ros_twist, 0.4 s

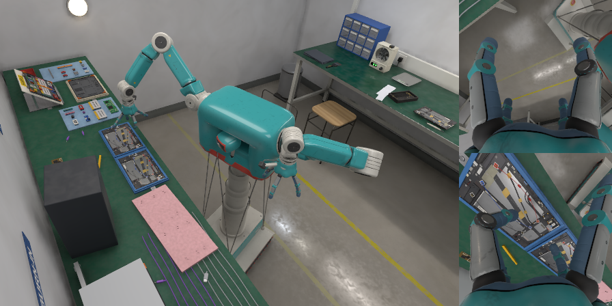R 226 -592 134, 0 -5 -100, 25 97 -5, 72, tips 0 -41 122, 95 0 109, 0 44 122, -95 0 110. L 271 340 339, 0 0 -100, 0 -100 0, 126, tips 0 73 123, 73 0 123, 0 -73 123, -73 0 123. Base. Camera 1041 605 1181, -62 -41 -67, -60 80 7

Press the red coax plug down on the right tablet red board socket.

right_twist: {linear: {x: -0.020, y: 0.000, z: 0.059}, angular: {x: 0.08, y: -0.01, z: 0.02}}
right_gripper: {position: 0.070}
right_thumb: {thumb_x: 0.000, thumb_y: 0.000, thumb_z: 0.000}
right_index: {index_x: 0.000, index_y: 0.000, index_z: 0.000}
right_middle: {middle_x: 0.000, middle_y: 0.000, middle_z: 0.000}
right_ring: {ring_x: 0.000, ring_y: 0.000, ring_z: 0.000}
left_twist: {linear: {x: 0.000, y: 0.000, z: 0.000}, angular: {x: 0.00, y: 0.00, z: 0.00}}
left_gripper: {position: 0.126}
left_thumb: {thumb_x: 0.000, thumb_y: 0.000, thumb_z: 0.000}
left_index: {index_x: 0.000, index_y: 0.000, index_z: 0.000}
left_middle: {middle_x: 0.000, middle_y: 0.000, middle_z: 0.000}
left_ring: {ring_x: 0.000, ring_y: 0.000, ring_z: 0.000}
cmd_vel: {linear: {x: 0.000, y: 0.000}, angular: {z: 0.000}}
